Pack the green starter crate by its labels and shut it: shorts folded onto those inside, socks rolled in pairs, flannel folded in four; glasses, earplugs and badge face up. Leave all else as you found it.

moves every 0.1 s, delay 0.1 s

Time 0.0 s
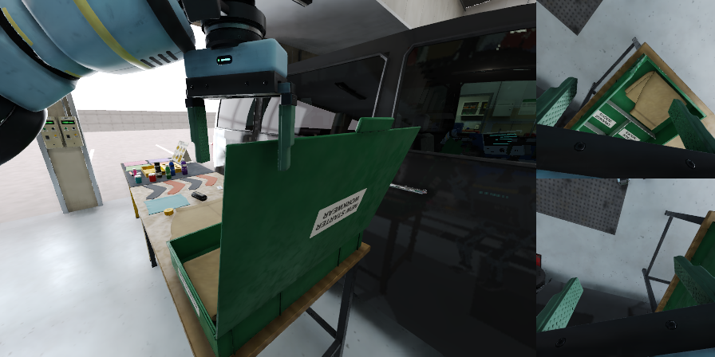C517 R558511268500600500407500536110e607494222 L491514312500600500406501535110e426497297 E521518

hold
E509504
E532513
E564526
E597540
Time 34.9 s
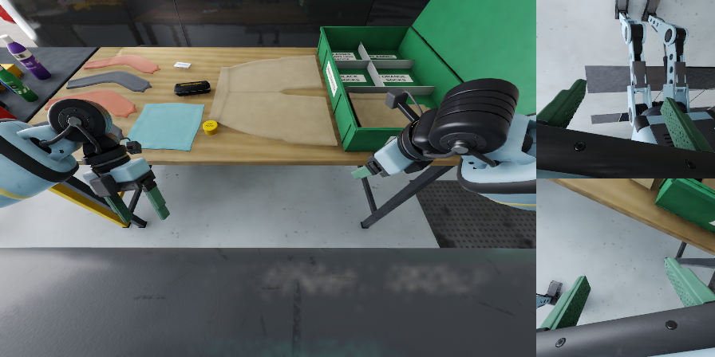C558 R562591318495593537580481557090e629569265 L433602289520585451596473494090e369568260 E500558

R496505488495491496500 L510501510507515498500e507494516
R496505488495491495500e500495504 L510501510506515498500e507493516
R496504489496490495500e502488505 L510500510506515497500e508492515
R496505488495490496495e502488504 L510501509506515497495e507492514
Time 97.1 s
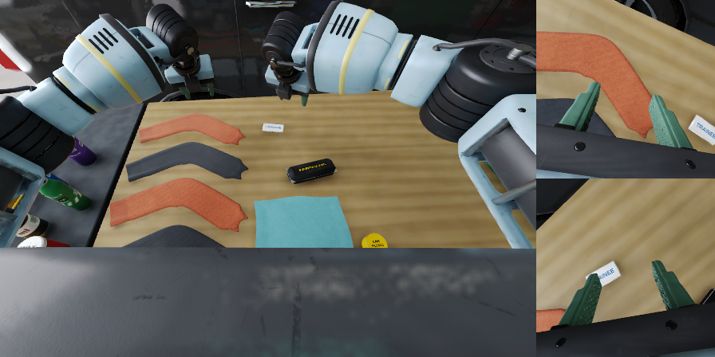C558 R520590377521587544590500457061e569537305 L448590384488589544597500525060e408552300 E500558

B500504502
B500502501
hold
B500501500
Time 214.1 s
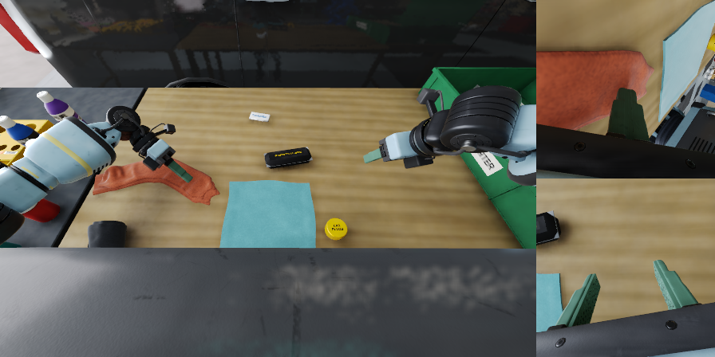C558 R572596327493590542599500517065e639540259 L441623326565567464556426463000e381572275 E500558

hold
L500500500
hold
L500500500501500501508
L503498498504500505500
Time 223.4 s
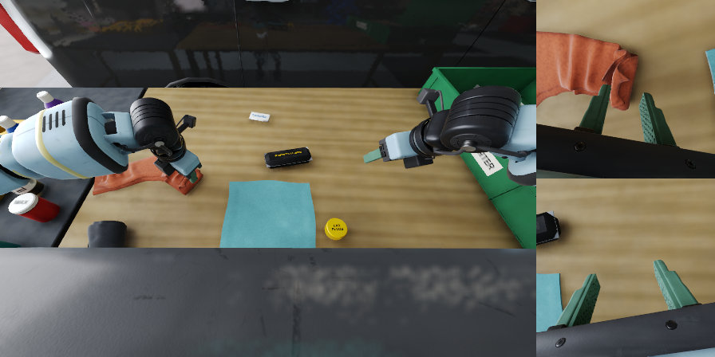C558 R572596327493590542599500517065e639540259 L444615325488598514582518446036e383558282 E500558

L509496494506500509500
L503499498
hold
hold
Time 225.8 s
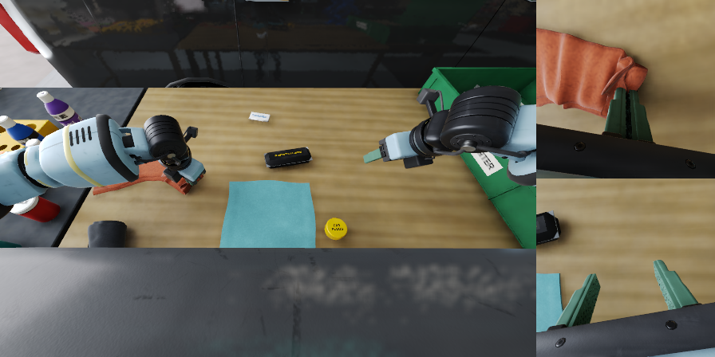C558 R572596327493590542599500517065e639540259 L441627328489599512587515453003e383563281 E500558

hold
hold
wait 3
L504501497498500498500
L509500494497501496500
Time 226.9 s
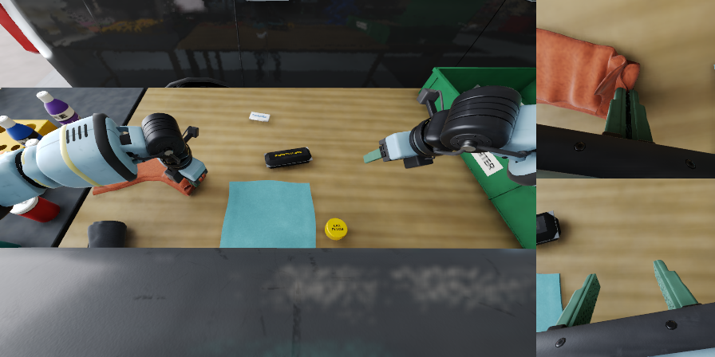C558 R572596327493590542599500517065e639540259 L445626325498600507587506452003e382563280 E500558

L507498496
L502499499499500499500
hold
L500500500
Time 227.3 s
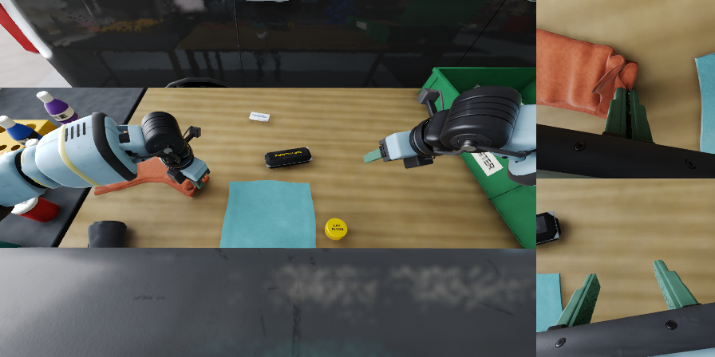C558 R572596327493590542599500517065e639540259 L448625324502600505587500451003e383564280 E500558

hold
L499499500498500497500e497496499
L497496501495500491500
L495493503493499487500
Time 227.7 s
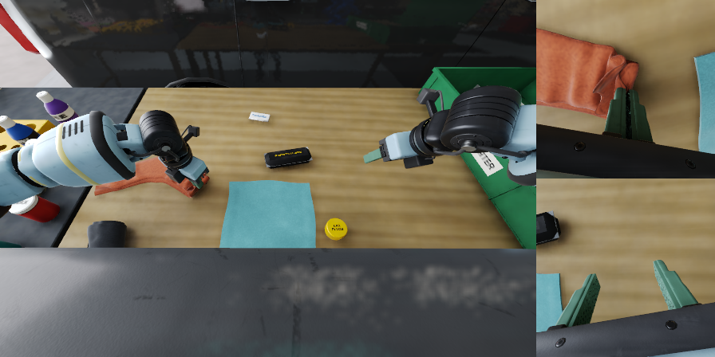C558 R572596327493590542599500517065e639540259 L448624324506600502587496451003e382563280 E500558

L495492503492499486500
L494492503492500486500
L493494504493500487500
L491495505493499487500
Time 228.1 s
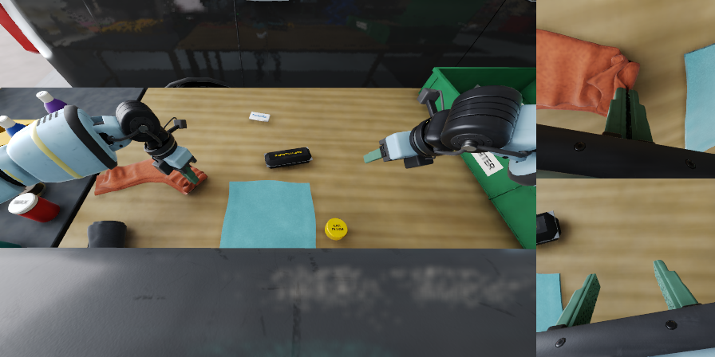C558 R572596327493590542599500517065e639540259 L445621325527596491584472454003e378562276 E500558

L490495505493499487500
L491495505493499487500
L491495505493499487500
L489498506494499488500
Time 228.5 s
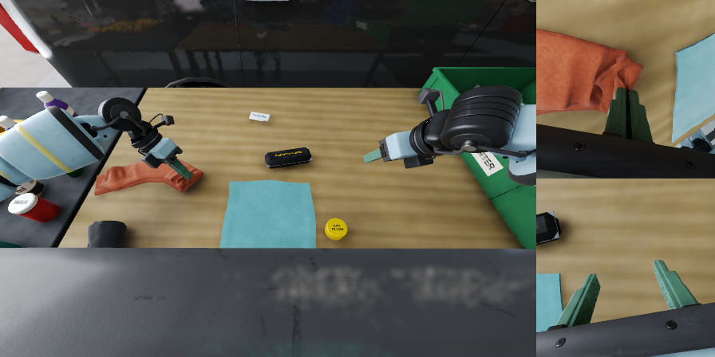C558 R572596327493590542599500517065e639540259 L441619327545587482577452459003e376563273 E500558

L486503507494499489500
L485505508494499490500
L484506508495499490500
L486507508495499490500
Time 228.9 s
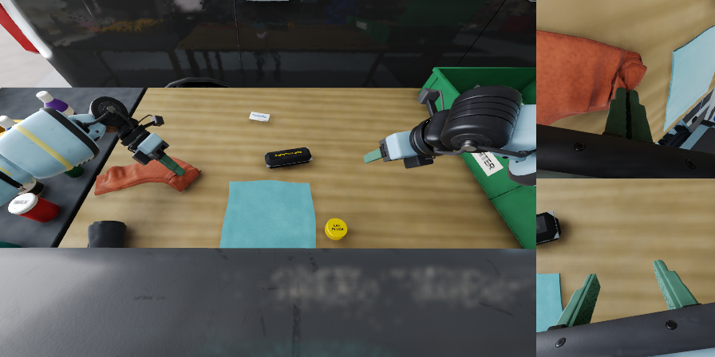C558 R572596327493590542599500517065e639540259 L435620330559577475568436465003e377566273 E500558

L489510507495499490500
L493509504496499493500
L497504502498499497500
hold
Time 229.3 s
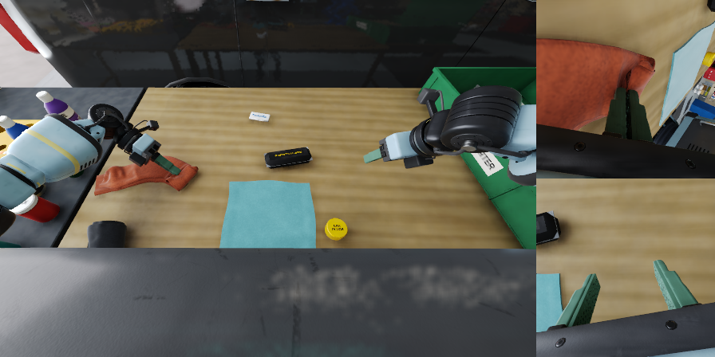C558 R573596326493590542599500517065e639540259 L431623333569567472560426470003e380570274 E500558

L500501499500500500500
hold
L500500500
hold
hold
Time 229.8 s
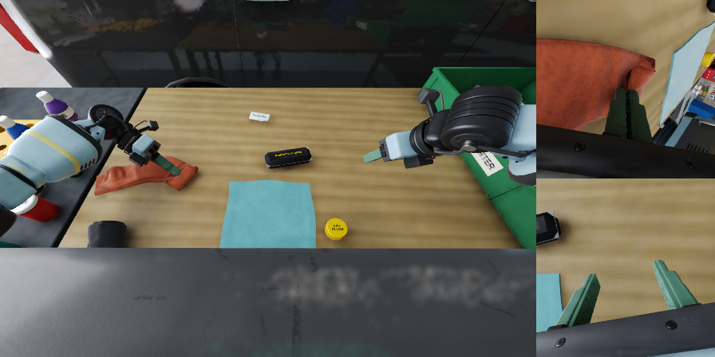C558 R572596327493590542599500517065e639540259 L431623333569567472560426471003e380570275 E500558

hold
L499500501503500506506
L498499501506500512513
L497498501507500514500
L497499501507500514506
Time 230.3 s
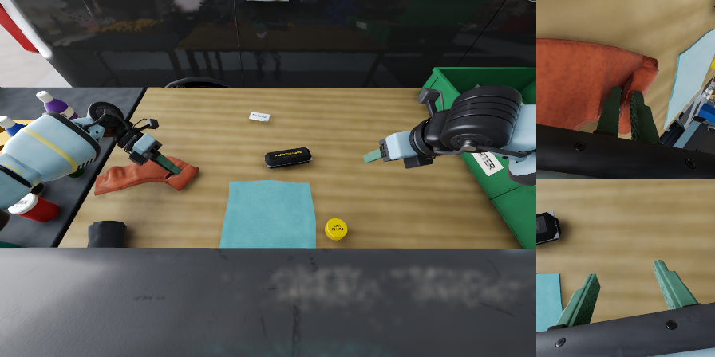C558 R572596327493590542599500517065e639540259 L430623333563574475566433467016e378568274 E500558

L497500502507500514500
L497501502507500514506
L496502502507500514500
L495501502507500514506
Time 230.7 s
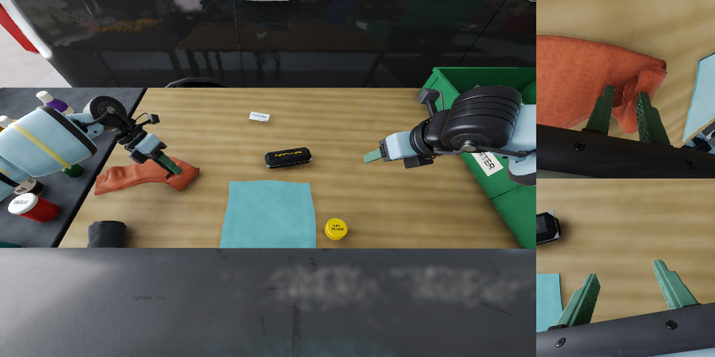C558 R572596327493590542599500517065e639540259 L429623334545588483579452461028e376564273 E500558

L496502502507500514500
L497500502507500513500
L498493501506500512500e499489503
L500486500505500511500
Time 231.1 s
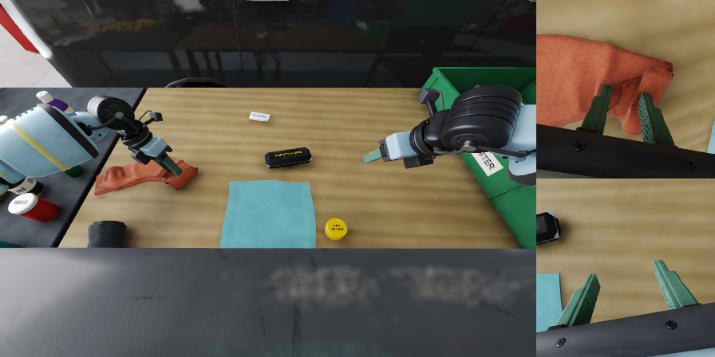C558 R572596327493590542599500517065e639540259 L427623335526596493587474457033e375561273 E500558

L502482499505500511500
L503484498505500511503
L509487496506500513500
L515492493507500515500
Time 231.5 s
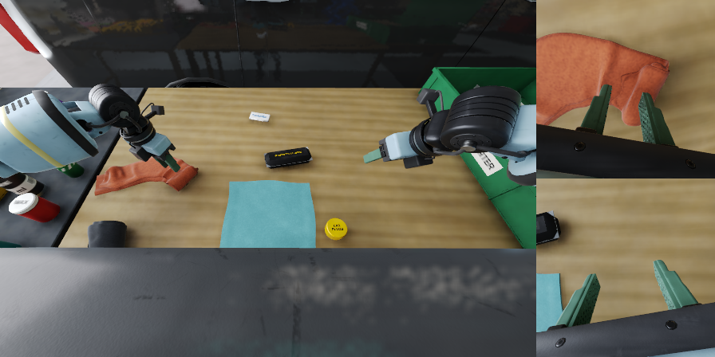C558 R572596327493590542599500517065e639540259 L428617334509600501590492456037e375557274 E500558

L517495491508500516500
L517494491508500516500
L518494492508500516500
L517494492507500515500
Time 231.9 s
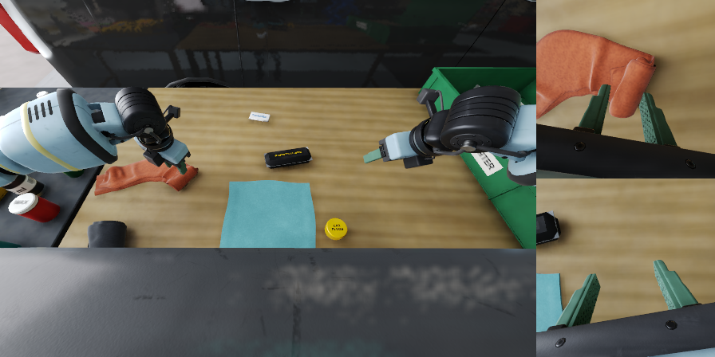C558 R572596327493590542599500517065e639540259 L435613331486598513588519457037e380556280 E500558

L510496495504500509500
hold
L499501500500500501500
hold
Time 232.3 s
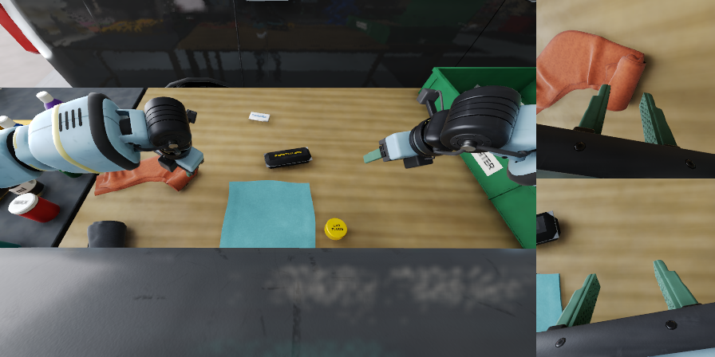C558 R572596327493590542599500517065e639540259 L439612329472594520585534459037e386556286 E500558

hold
L499508500500503500500
L498517500501505501503
L496521500501506502500
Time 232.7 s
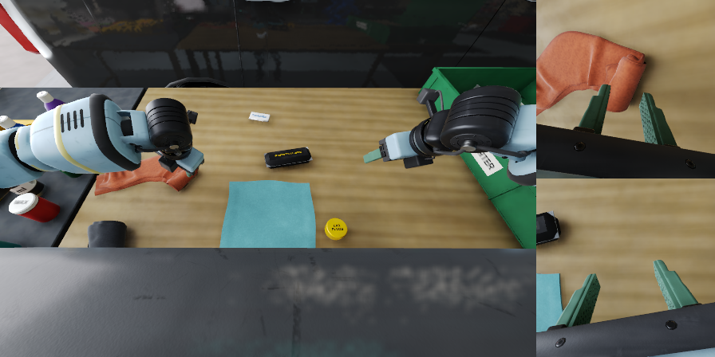C558 R572596327493590542599500517065e639540259 L439613329471594520583535457037e386557285 E500558

L496519501501505502500
L496515501501503501500
L497512502
L496511502
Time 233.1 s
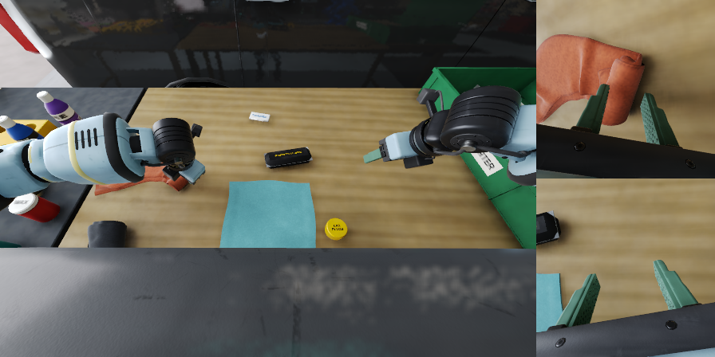C558 R572596327493590542599500517065e639540259 L438621329471593524579537452040e385560284 E500558

L497510502500500500496
L497506502499500498500
L498502501497500495496
L498501501497500494496
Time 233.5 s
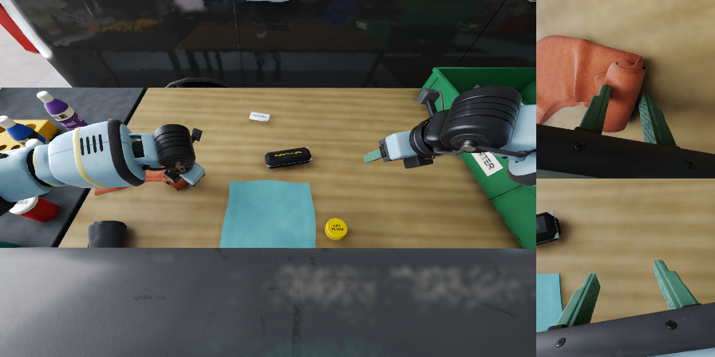C558 R572596327493590542599500517065e639540259 L436625330472593523580536452036e385561283 E500558

L497502501497500494500
L497502502497500495496
L498501502496500495500
L498501501496500494496
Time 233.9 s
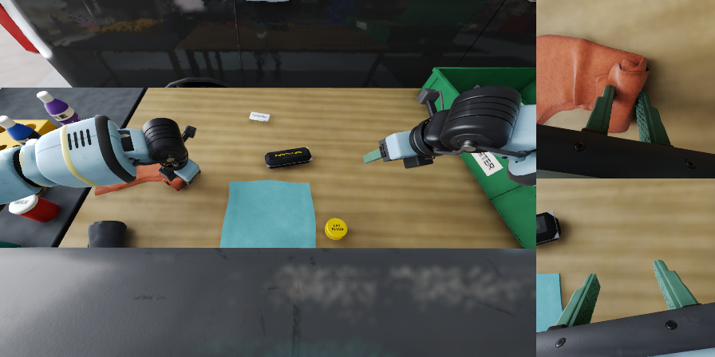C558 R572596327493590542599500517065e639540259 L435626331480596519582527450028e382561281 E500558

L497501501497500494500
L497502502497500495496
L498502501497500495500
L499501501498500497496
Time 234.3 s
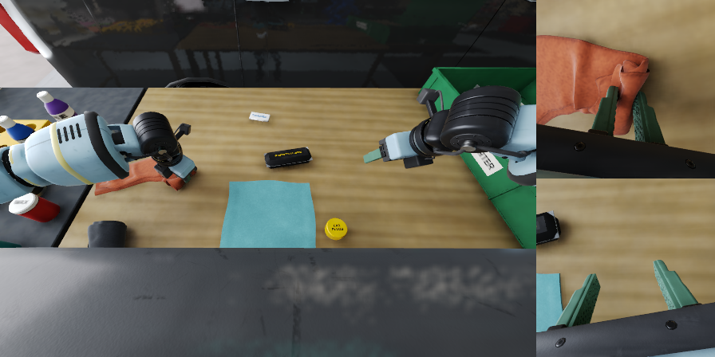C558 R572596327493590542599500517065e639540259 L434626331488598514584517449020e380561279 E500558

hold
L501501500500500500496
hold
L500501500500500500497
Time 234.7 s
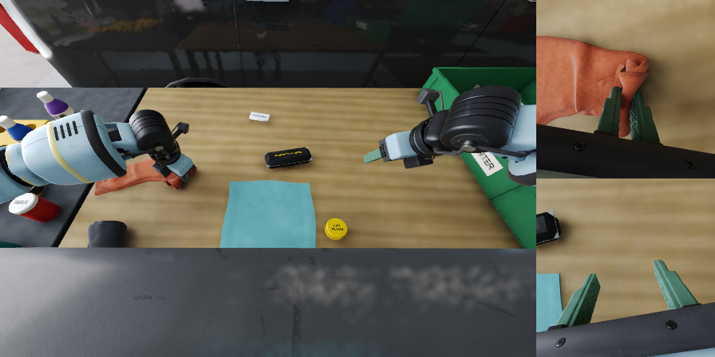C558 R572596327493590542599500517065e639540259 L434627331490599512585514449013e380561278 E500558

hold
L500501500500500500497
hold
hold
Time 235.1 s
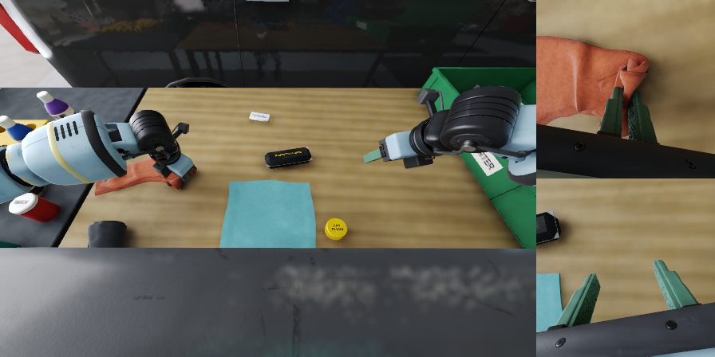C558 R572596327493590542599500517065e639540259 L434627331490599512585515449009e380561278 E500558

L509500497499501499500
L518499494499501498497e507499507
L522499493
L522499493499500499500
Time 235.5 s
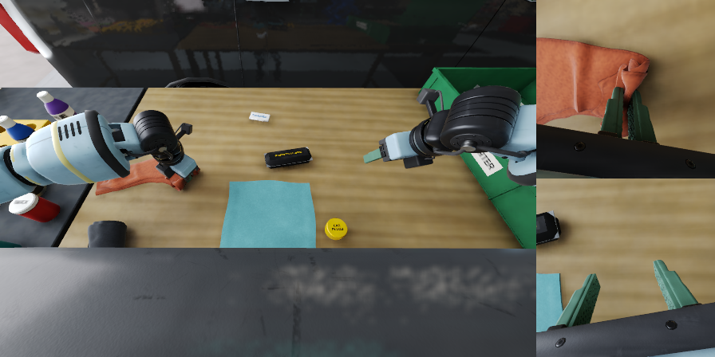C558 R572596327493590542599500517065e639540259 L438626330492599511585513448008e381561280 E500558

L521500493498501498500
L522499493
L522498493499500499500
L520498494499500498500
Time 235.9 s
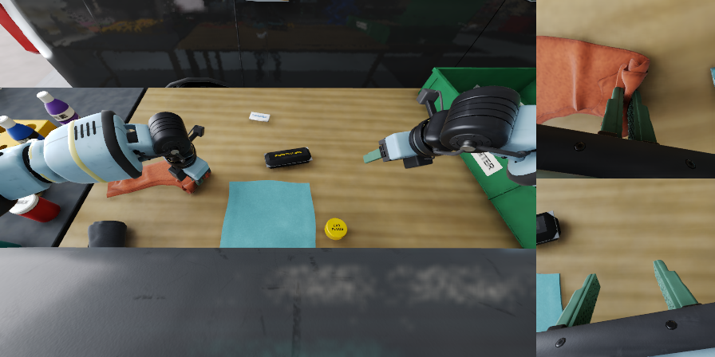C558 R572596327493590542599500517065e639540259 L447626327494599510584510447008e385562283 E500558

L510496497496500493500
L501494500494499489500
L496492502493498488500
L496492502492499487500
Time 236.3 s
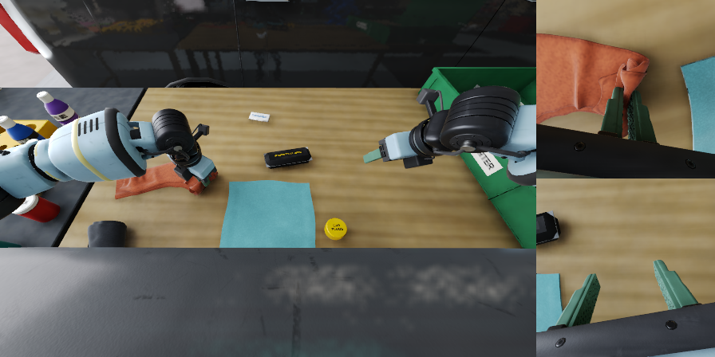C558 R572596327493590542599500517065e639540259 L452624326503600505585500448008e386563283 E500558

L496492502492499487500
L495492502492498487500
L493493503493497487500
L490495504493496487500
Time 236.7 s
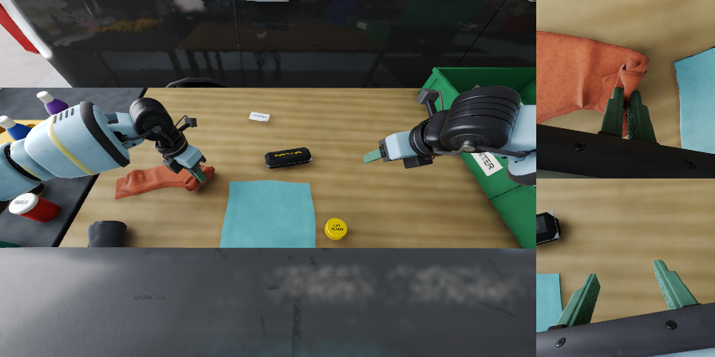C558 R572596327493590542599500517065e639540259 L450621327522597493584477451008e381562279 E500558

L489495504493495487500
L489494505493495487500
L490494505494495487500
L488496505494495487500
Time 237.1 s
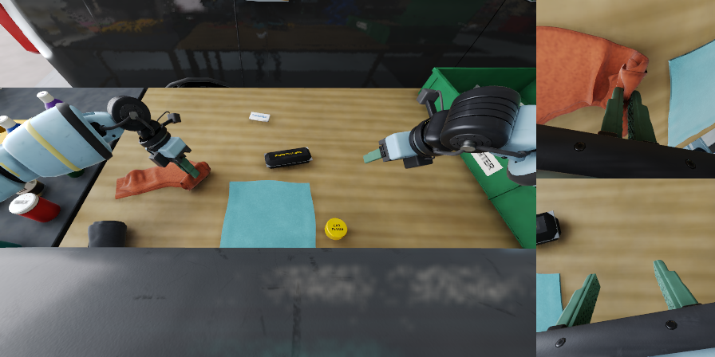C558 R572596327493590542599500517065e639540259 L446618329541590486581457460008e378563275 E500558

L485500505494494488500
L483505506495492489500
L482507507496492489500
L483508508496492489500
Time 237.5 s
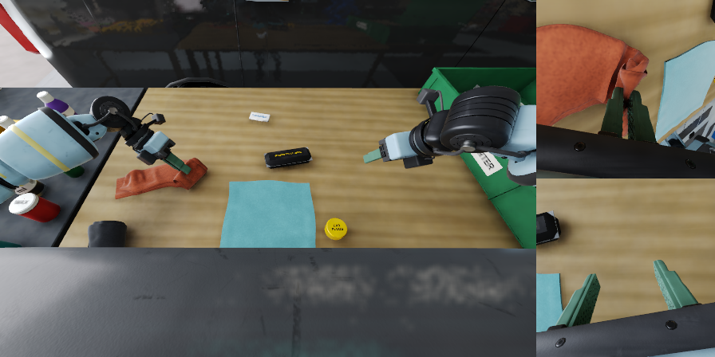C558 R572596327493590542599500517065e639540259 L439618331558580484575440472008e375565271 E500558

L486511507496493489500
L489513505497495490500
L494509502499497494500
hold
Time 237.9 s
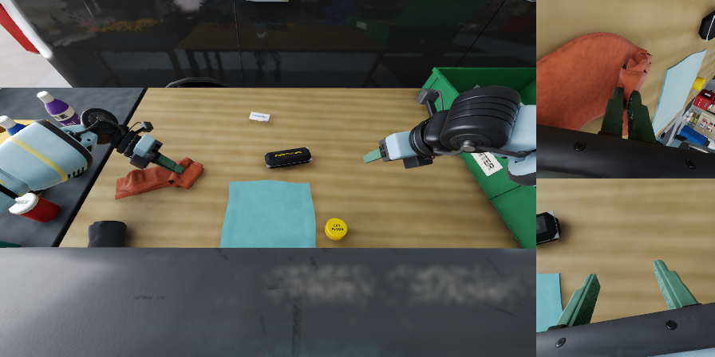C558 R572596327493590542599500517065e639540259 L433622334572568486566427483008e375569269 E500558

hold
hold
hold
L503500499
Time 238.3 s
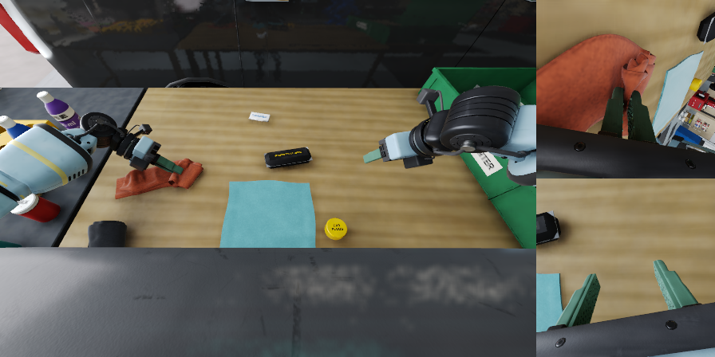C558 R572596327493590542599500517065e639540259 L432623334573567487565426483008e375570268 E500558

L506500498499500500500
L508500497
L507499498500500501504
L503499499502500506500e496491501
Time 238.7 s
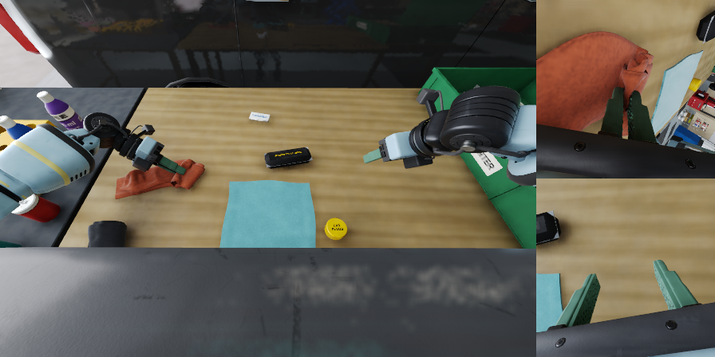C558 R572596327493590542599500517065e639540259 L435623333573567487565426484008e375570268 E500558

L500498500503500512508
L498498500504500515500
L497498501504500516506
L496500501504500515500
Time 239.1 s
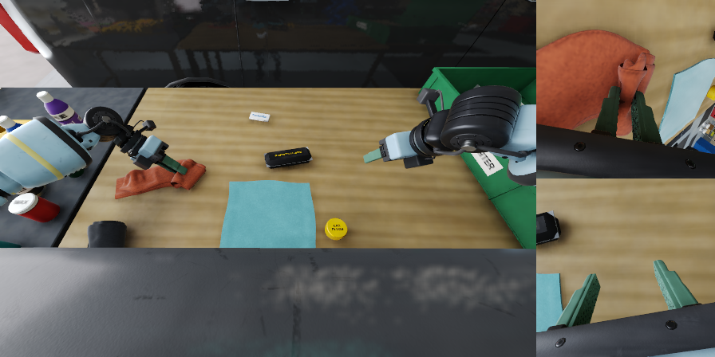C558 R572596327493590542599500517065e639540259 L435622333559580490577440480021e373566269 E500558

L496501501504500515506
L496502501504500515500
L496502502504500515505
L495502501504500515500
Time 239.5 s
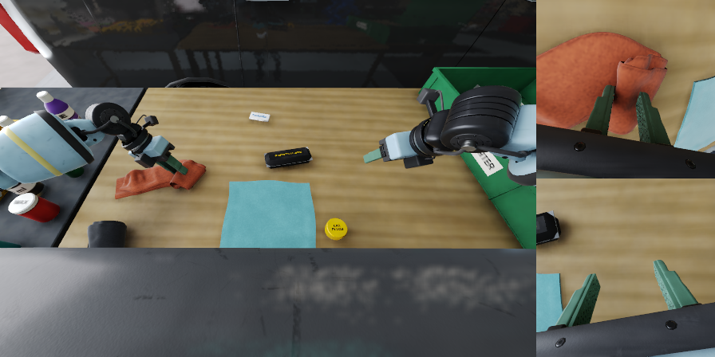C558 R572596327493590542599500517065e639540259 L433623333540592495589460477033e373562270 E500558

L496499501504500514500
L498492500503500513500
L501484500503500512503
L502480500503500511500
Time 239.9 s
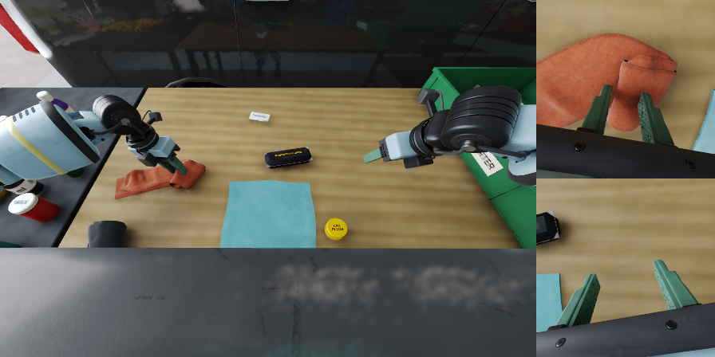C558 R572596327493590542599500517065e639540259 L432621334520598500595481476036e374559273 E500558

L503481499503500512500
L510487497503500514500
L516492496503500516500
L519494496504500518500
